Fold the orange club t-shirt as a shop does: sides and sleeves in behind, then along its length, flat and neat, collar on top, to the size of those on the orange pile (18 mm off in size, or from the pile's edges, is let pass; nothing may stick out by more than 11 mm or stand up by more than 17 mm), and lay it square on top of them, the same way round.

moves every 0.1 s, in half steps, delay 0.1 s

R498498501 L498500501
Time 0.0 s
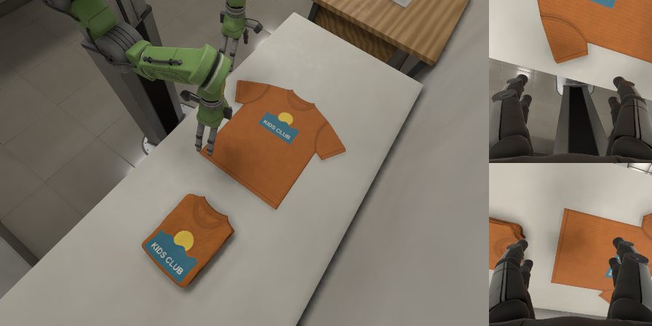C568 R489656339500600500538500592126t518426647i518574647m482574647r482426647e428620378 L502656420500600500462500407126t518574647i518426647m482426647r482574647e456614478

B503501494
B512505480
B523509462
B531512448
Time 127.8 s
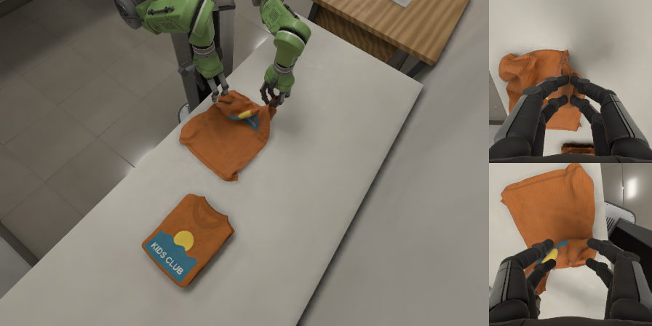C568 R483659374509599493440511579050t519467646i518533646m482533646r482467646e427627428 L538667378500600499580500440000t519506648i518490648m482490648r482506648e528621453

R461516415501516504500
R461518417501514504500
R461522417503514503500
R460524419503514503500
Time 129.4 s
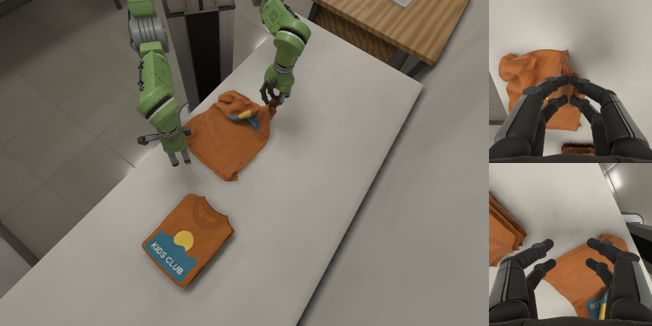C568 R460676328500600501469499595050t519467646i518533646m482533646r482467646e439629400 L538667378500600500580500440000t519506648i518490648m482490648r482506648e528621453

R499498502
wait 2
B500499501
L498498499 B500499503
L498498499500502500500 B500498504
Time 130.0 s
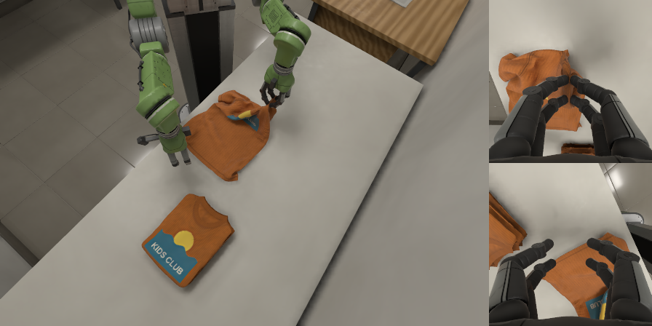C568 R460675328500600500469500595050t519467646i518533646m482533646r482467646e439629400 L538667378500600500580500440000t519506648i518490648m482490648r482506648e527621453

L496498499 B500498505
L497500497500502500500 B500497507
L497500497500504500500 B501496509
L497498497500504500500 B501496510
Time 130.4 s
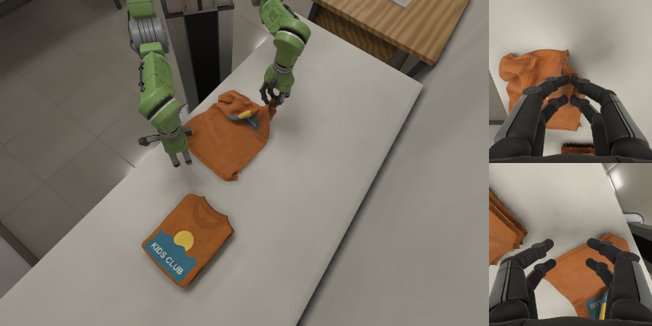C568 R461675327500600500468500595050t519467646i518533646m482533646r482467646e439629399 L538667378500600500580500440000t519506648i518490648m482490648r482506648e527620452

L496498494500504500500 B501495511
L496498494500506500500 B500495513
L494500494500506500500 B500494514
L494500494500506500500 B500494515
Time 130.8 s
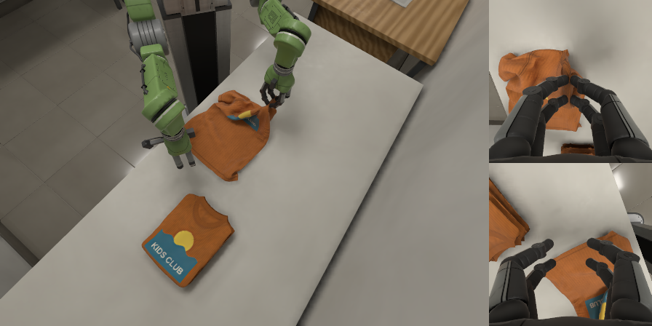C568 R464676326500600501464500593050t519467646i518533646m482533646r482467646e439629397 L538667378500600500580500440000t519506648i518490648m482490648r482506648e525620452

L494498493500506500500 B501493516
L493498491498508499500 B501493518
L493500491498508499500 B501492519
L493500491500508500500 B501492520
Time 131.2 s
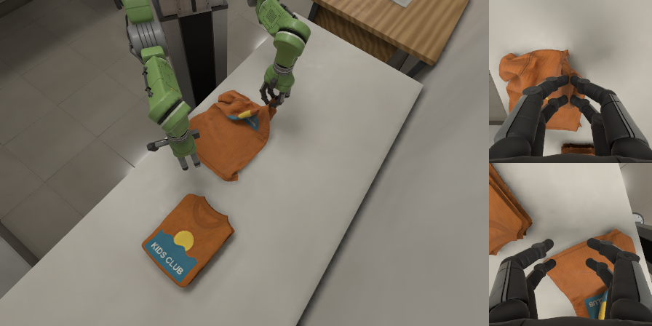C568 R467675324500600500460500592050t519467646i518533646m482533646r482467646e440629394 L538667378500600500580499440000t519506648i518490648m482490648r482506648e522620452

L493498491500508500500 B501491520
L492498490500508500500 B501491521
L492498489499508502500 B501491522
L492498489499510502500 B501491523
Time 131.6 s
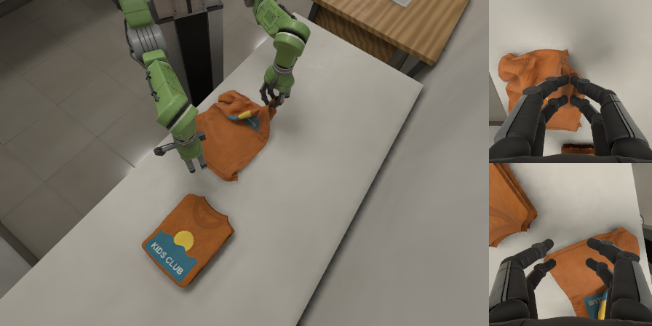C568 R472675322500600500454500589050t519467646i518533646m482533646r482467646e440629390 L538667377500600500580500440000t519506648i518490648m482490648r482506648e520620451

L492500489500510500500 B501490524
L492498489500510500500 B501490525
L491498488500510500500 B501490525
L491498488498510499500 B501489524
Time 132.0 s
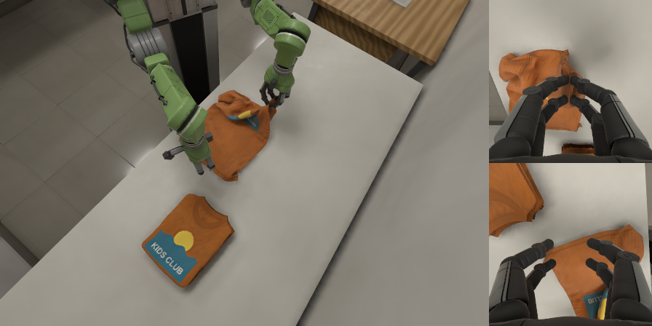C568 R478675321500600501448500585050t519467646i518533646m482533646r482467646e441629386 L538667378500600500580500440000t519506648i518490648m482490648r482506648e517620450

L491500488498510499500 B501489525
L491500487500510500500 B501489525
L491498489500510500500 B501490525
L491498489500510500500 B502490525
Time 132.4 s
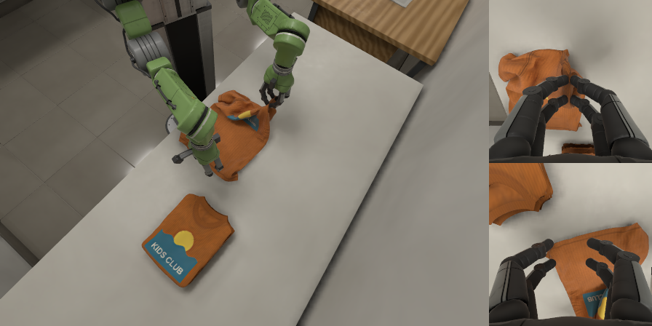C568 R483675320500600501442500581050t519467646i518533646m482533646r482467646e442629382 L538667378500600500580500440000t519506648i518490648m482490648r482506648e513620449

L492498487500510500500 B502490526
L492500487499510502500 B501489525
L491500488499510502500 B501489525
L489498488500508500500 B501490524
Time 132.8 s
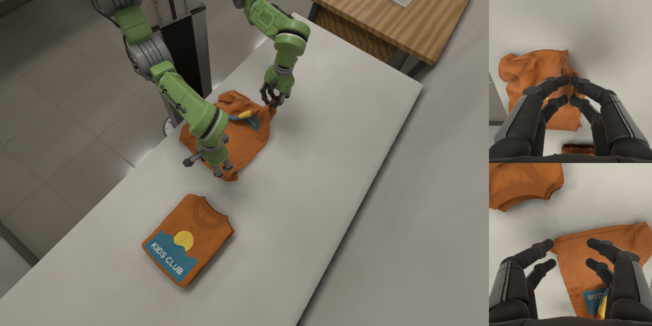C568 R490676319500600501436500577050t519467646i518533646m482533646r482467646e444629378 L538667377500600500580500440000t519506648i518490648m482490648r482506648e510619448

L489498488500508500500 B501490524
L491498489500510500500 B501490523
L492498491500510500500 B501491523
L494498489500508500500 B501491522
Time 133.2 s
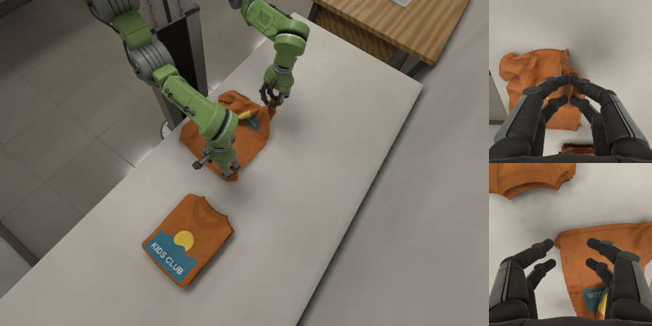C568 R495675318500600501431500572050t519467646i518533646m482533646r482467646e445629374 L538667377500600500580500440000t519506648i518490648m482490648r482506648e507619447

L494500492500508500500 B501491521
L493500490499508499500 B501492520
L493498490499508499500 B501492519
L493498493499508501500 B501492518
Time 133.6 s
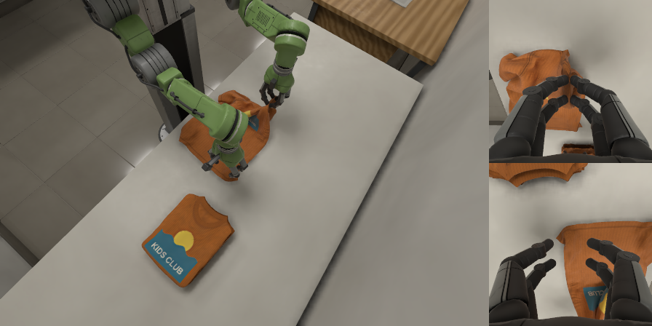C568 R500676318500600501426500568050t519467646i518533646m482533646r482467646e447629371 L538667377500600500580499440000t519506648i518490648m482490648r482506648e505619446

L493498493499506501500 B501493517
L493500493500506500500 B500494515
L495500494500506500500 B500494514
L495498497500506500500 B501494513
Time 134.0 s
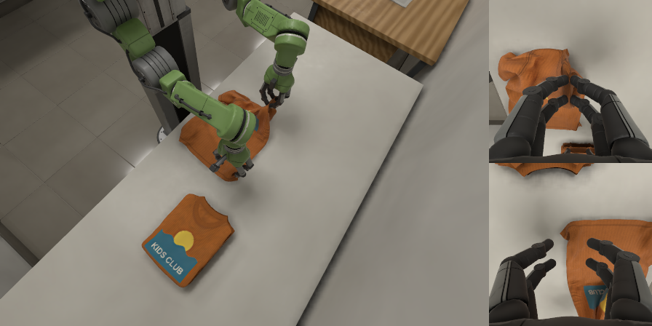C568 R504676318500600501423500564050t519467646i518533646m482533646r482467646e448629369 L538667377500600500580500440000t519506648i518490648m482490648r482506648e503619445

L493498495 B501495512
L495498494500504500500 B500496511
L496500495 B500496510
L497498500500502500500 B501497508
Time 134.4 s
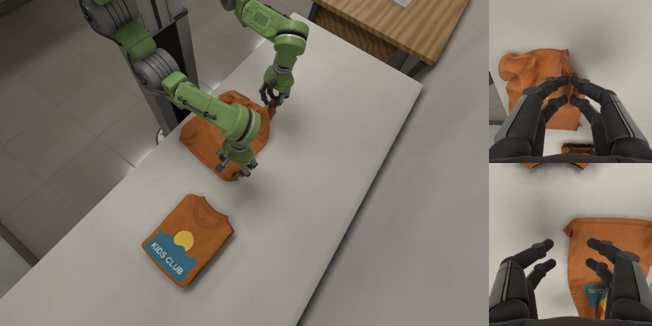C568 R507676319500600501421500561050t519467646i518533646m482533646r482467646e449629367 L538667377500600500580500440000t519506648i518490648m482490648r482506648e501619444

L497500500500502500500 B501497506
B500498505
L498500501500502500500
B500500501
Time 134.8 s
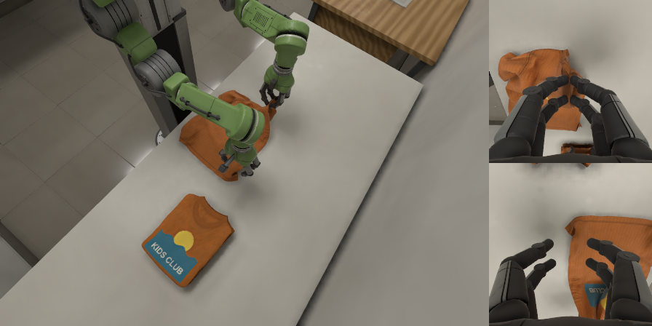C568 R509676319500600501420500560050t519467646i518533646m482533646r482467646e450629367 L538667377500600500580500440000t519506648i518490648m482490648r482506648e501618444

hold
hold
hold
hold
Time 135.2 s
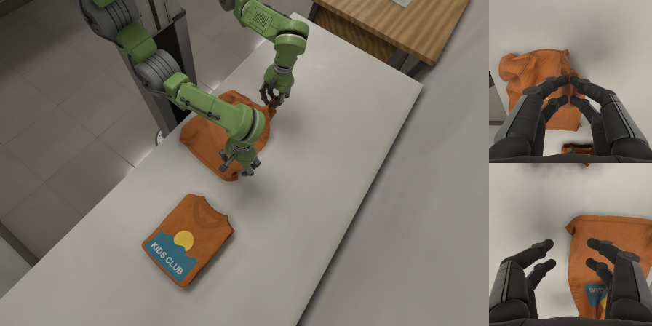C568 R509675319500600501420500560050t519467646i518533646m482533646r482467646e450629367 L538667378500600500580500440000t519506648i518490648m482490648r482506648e501618444

hold
hold
R491504504t500501500i500498500m500498500r500502500
R483510508t500505500i500492499m500492499r500508499
R474518512500502500500t500502500i500497500m500497500r500503500
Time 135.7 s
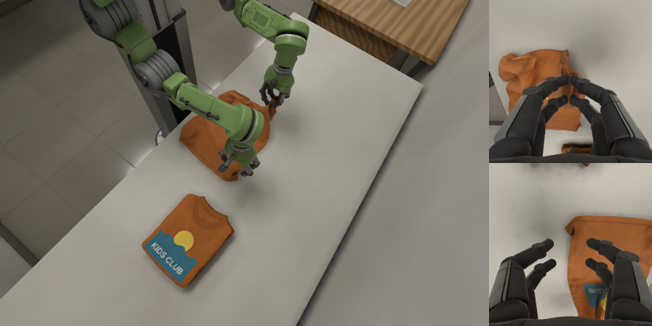C568 R507677320500600501420500560046t519469646i518531646m482531646r482469646e449629368 L538667378500600500580500440000t519506648i518490648m482490648r482506648e501618444

R468524514500504500500t500499500i500501500m500501500r500498500
R465528514500504500500
R467532513500504500500
R471534512500504500500r500499500
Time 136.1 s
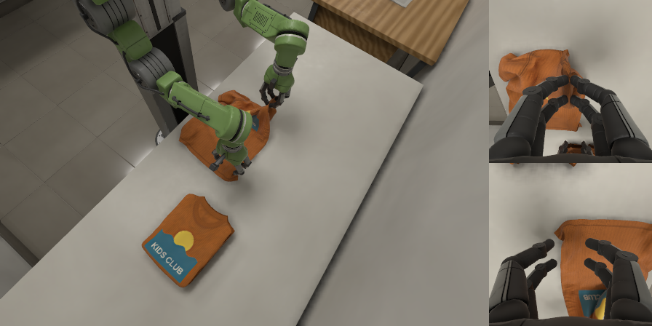C568 R500683322500600501422500562047t519468646i518531646m482531646r482468646e443632372 L538667378500600500580500440000t519506648i518490648m482490648r482506648e501618444

R476534511498504501500
R480534510
R483536508500504500500
R485538507
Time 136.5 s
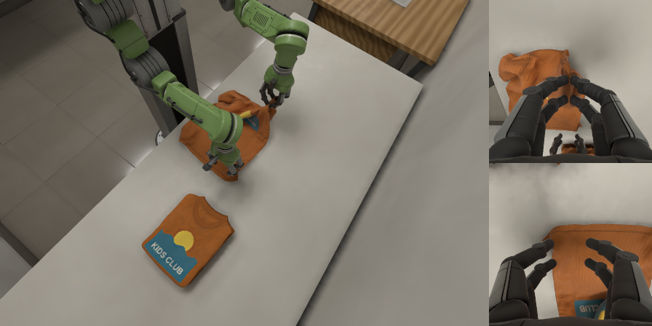C568 R496690324500600501423499564048t519468646i518531646m482531646r482468646e439634375 L538667378500600500580500440000t519506648i518490648m482490648r482506648e501618444

R489538506499504498500
R492538503
R495534504500504500500
R497528502
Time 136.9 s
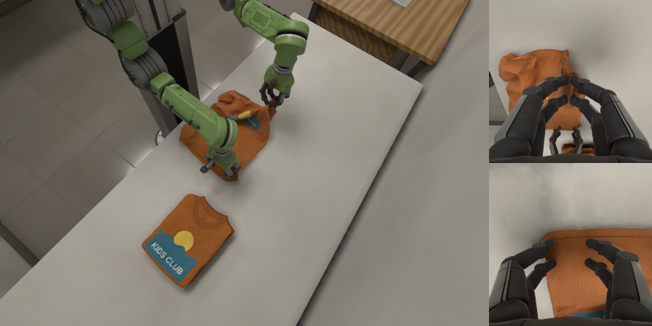C568 R494699325500600501425500566048t519468646i518531646m482531646r482468646e437636376 L538667378500600500580500440000t519506648i518490648m482490648r482506648e501618444

R497520502
hold
hold
hold
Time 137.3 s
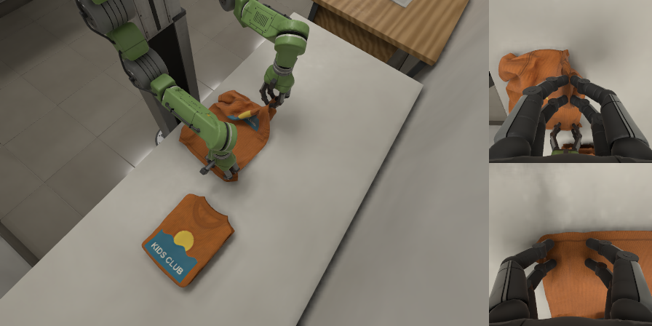C568 R494701325500600501425500566048t519468646i518531646m482531646r482468646e437637376 L538667378500600500580500440000t519506648i518490648m482490648r482506648e501618444

hold
R501500502
R501502502
R498502501
R498502501
R498502501
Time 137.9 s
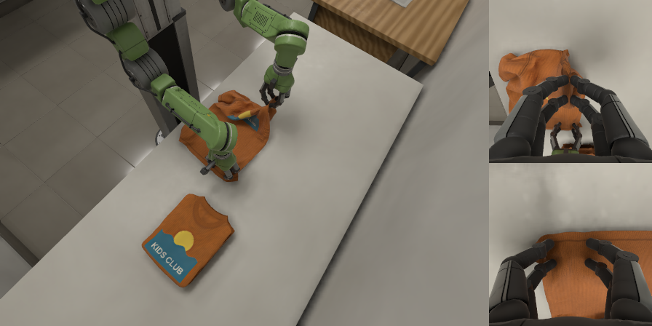C568 R494702325500600501425500566048t519468646i518531646m482531646r482468646e437637376 L538667378500600500580500440000t519506648i518490648m482490648r482506648e501618444

R498502501
Rr500499501
R498504501
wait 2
Rt500502500i500498500m500498500r500502500
Rt500504500i500496500m500496500r500504500
Rt500505500m500496500
Rt500504500i500496500m500496500r500504500
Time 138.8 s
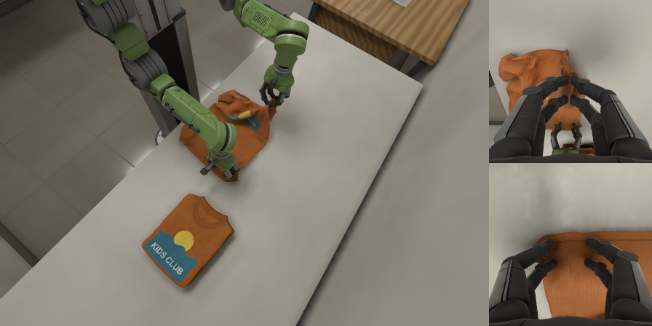C568 R494702324501600500425500566043t519471646i518529646m482529646r482470646e437637376 L538667378500600500580500440000t519506648i518490648m482490648r482506648e501618444

Rt500504500i500496500m500496500r500504500
R498504504t500504500i500496500m500496500
Rt500504500i500496500m500496500r500504500
R497504502t500504500i500496500m500496500
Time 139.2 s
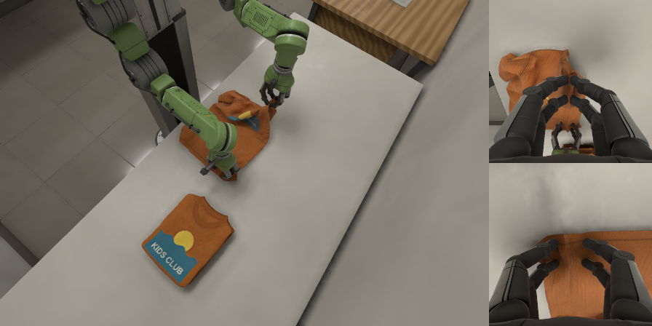C568 R495702325501600500425500566033t519476646i518525646m482525646r482473646e437637376 L538667378500600500580500440000t519506648i518490648m482490648r482506648e501618444

R497504502t500504500i500496500m500496500r500503501
Rt500504500i500496500m500496500r500503501
Rt500504500i500496500m500496500r500503501
Rt500504500i500496500m500496500r500504500
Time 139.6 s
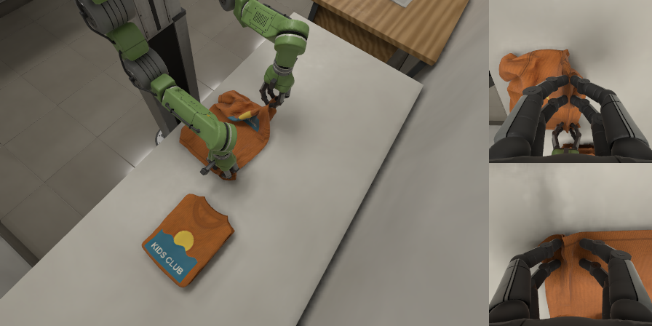C568 R495702324501600500425500566024t519481646i518521646m482520646r482477646e437637376 L538667378500600500580500440000t519506648i518490648m482490648r482506648e501618444

Rt500504500i500496500m500496500r500504500
Rt500504500i500496500m500496500r500504500
Rt500504500i500496500m500496500
Rt500504500i500496500m500496500r500503501
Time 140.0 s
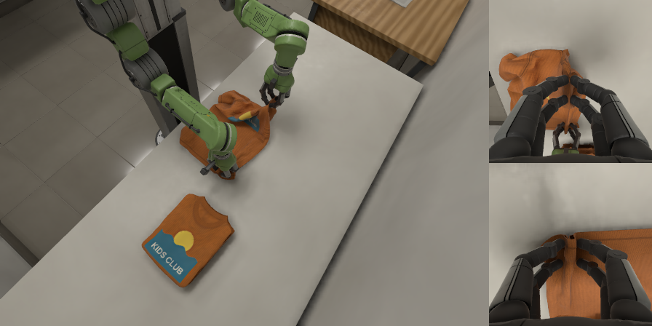C568 R494702324501600500425500566014t519486646i518516646m482516646r482481646e437637376 L538667378500600500580500440000t519506648i518490648m482490648r482506648e501618444

Rt500504500i500496500m500495500r500503501
Rt500504500i500496500m500495500r500503501
Rt500504500i500496500m500495500r500504500
Rt500504500i500496500m500495500r500504500
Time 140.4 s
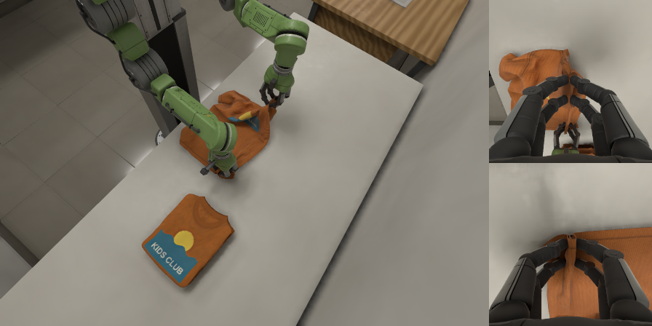C568 R495702324501600500425500566005t519491646i518512646m482511647r482484646e437637376 L538667378500600500580500440000t519506648i518490648m482490648r482506648e501618444

Rt500504500i500495500m500495500r500504501
Rt500505500i500495500m500495500
Rt500506500i500494500m500494500r500504501
Rt500502499i500498499m500494499r500505500
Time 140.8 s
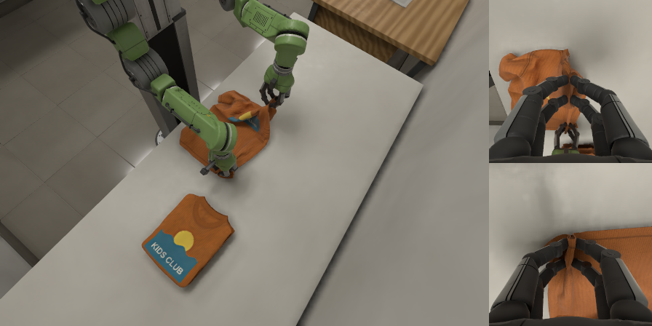C568 R495702324501600500425500566003t519492648i518511648m482507647r482487647e437637376 L538667378500600500580500440000t519506648i518490648m482490648r482506648e501618444

Rm500493499r500506499
Rt500509496i500489496m500491496r500508497
Rt500519491i500475488m500477487r500522489
R495504504t500527485i500463478m500465476r500534480
Rt500530482i500459473m500462472r500538476
R497504502
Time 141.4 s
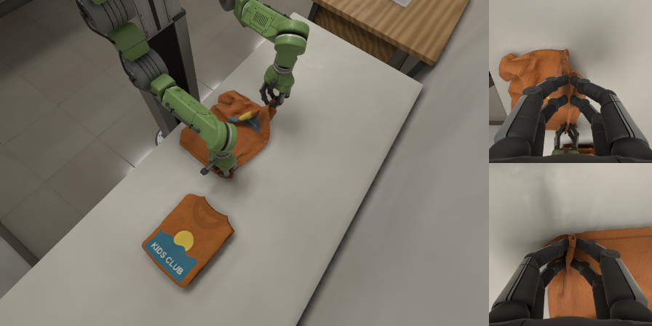C568 R494702324500600500425500566001t519494647i518511647m482505647r482488646e437637376 L538667378500600500580500440000t519506648i518490648m482490648r482506648e501618444

hold
hold
hold
hold
R497506502
hold
R497504502
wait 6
R497506502
hold
R497504502
hold
hold
hold
hold
R497498502497500500500 L500494503499500498500
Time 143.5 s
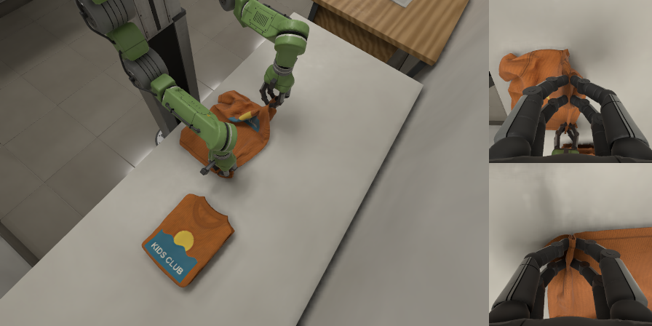C568 R494702325500600500425500566001t519494647i518511647m482505647r482488646e437637376 L538667378500600500580500440000t519506648i518490648m482490648r482506648e501618444

R497488502 L502488506
R497476502498500497500 L504482509498500497500
R500464503496500495500 L507476510496500495500
R501454502496498495500 L510470513496500495500
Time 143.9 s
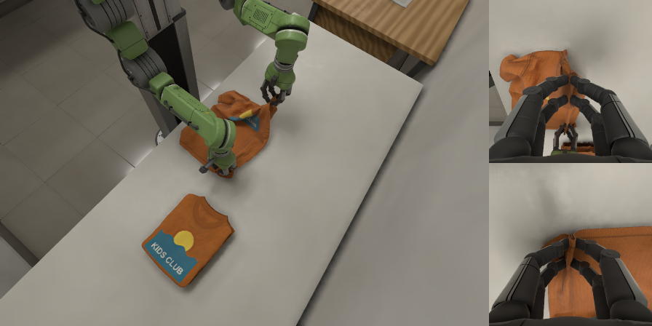C568 R494697325502600498425503566001t519494647i518511647m482505647r482488646e436636378 L539664379502600498580497440000t519506648i518490648m482490648r482506648e500618446

R501446502496498495500 L512464516495500494500
R502436499495498494500 L515458516495500494500
R502430499494498492500 L516454518494500492500
R503426498492498493500i500460473 L519454521496500491500
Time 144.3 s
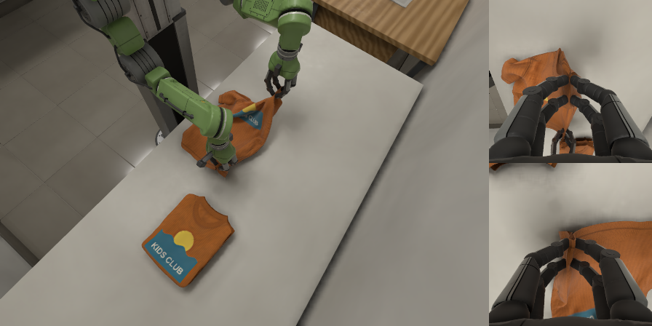C568 R495685324507600494424509565001t519494647i518511647m482504647r482488647e434634379 L543655382507600494580491440000t519506648i518491648m482490648r482506648e499615448

R505426496494498492500 L519454521496500491500
R506426498494498492500 L520452520494500492500
R505426496494498492500 L520452520494500492500
R508426497494498492500 L520452520495500494500
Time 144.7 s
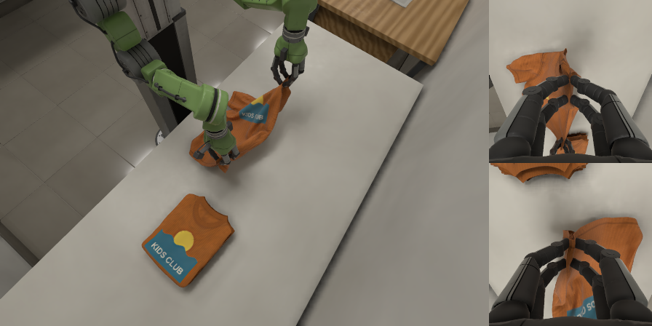C568 R496669323513599490424517563001t519494647i518511647m482504647r482488647e434632379 L547645386513599490579483441000t519506648i518491648m482490648r482506648e498613451

R508426497495498494500 L520452520494498492500e504496502
R506426495494498495500e508488494 L520452520496498491500e503500500
R506426495492498493500 L520454520496500491500e503498500
R508428494494498492500e506490495 L519454518494500492500e503492500
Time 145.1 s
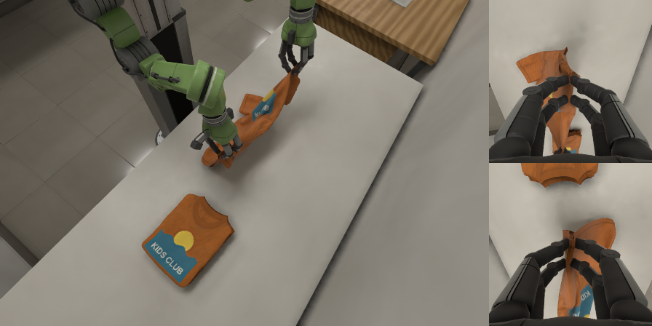C568 R498653322518597485424524561001t519494647i518511647m482504647r482488647e436628377 L552635390519597486578476442000t519506648i518491648m482490648r482506648e498612452

R509428496494498492500e508494491 L519454518494500492500e503492500
R506430495495500494500 L519456518497500492500
R508430494495498494500 L519454515496500491500
R508432494494498492500 L517458515494500492500e508498497
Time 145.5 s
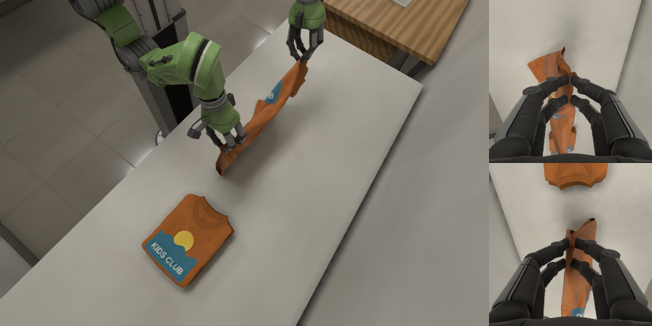C568 R500638320524595481425531559001t519494647i518511647m482504647r482488647e439624374 L557626393525595482576469443000t519506648i518491648m482490648r482506648e499609452

R508434497494498492500e506488495 L517460515494500492500e509504496
R506438495494498492500 L517460515494500492500
R508440494494498492500 L514460512494500492500
R505446496495498494500 L510464510494500492500
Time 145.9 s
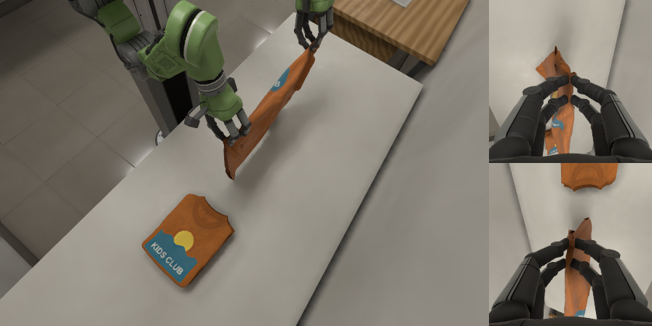C568 R503625319530593477427538557001t519494648i518511647m482504647r482488647e442619372 L561617395530593477574462444000t519506648i518491648m482490648r482506648e500609451

R503452498494498495500 L509470508495498494500
R503462498494500495500 L508476507496498495500e508502494
R503470498496500495500 L506480505496500495500
R502478499498500497500 L504484505498500494500
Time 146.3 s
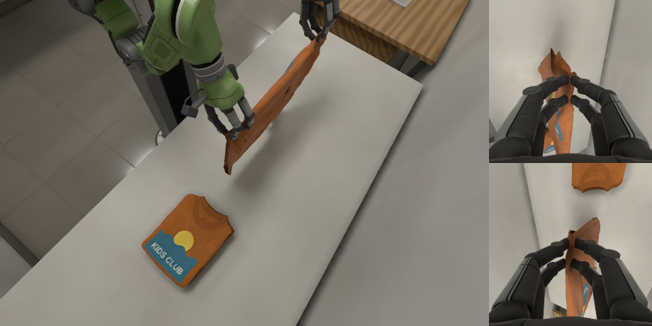C568 R504617318534591474428542555001t519494648i518511647m482504647r482488647e443615371 L563612396534591475573458446000t519506648i518491648m482490648r482506648e502609450

R500484500498500497500 L501488502
R498490501 L498494501499500498500
hold
hold
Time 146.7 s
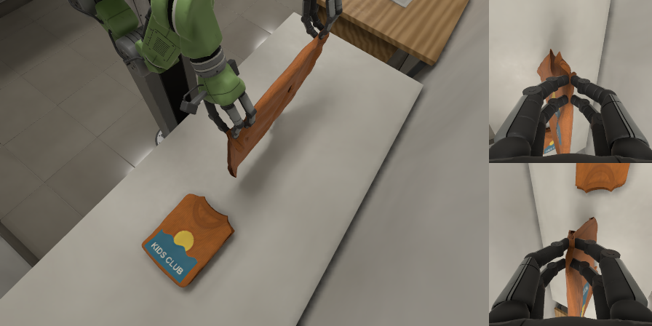C568 R504614318535590473428544554001t519494648i518511647m482504647r482488647e444614370 L563611396535590474572456446000t519506648i518491648m482490648r482506648e502609450

hold
hold
hold
hold
